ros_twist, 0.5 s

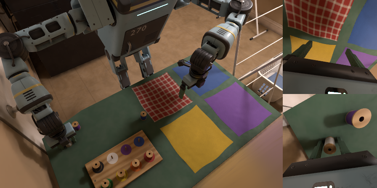R 323 -595 812, 0 0 -100, -3 100 0, 48. L 464 11 923, 0 0 -100, 0 100 0, 110. Base. Camera 771 -491 1645, -48 33 -81, 57 82 0

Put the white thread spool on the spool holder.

right_twist: {linear: {x: 0.000, y: 0.000, z: 0.000}, angular: {x: 0.00, y: 0.00, z: 0.00}}
right_gripper: {position: 0.042}
left_twist: {linear: {x: 0.000, y: 0.000, z: 0.000}, angular: {x: 0.00, y: 0.00, z: 0.00}}
left_gripper: {position: 0.110}
cmd_vel: {linear: {x: 0.000, y: 0.000}, angular: {z: 0.000}}
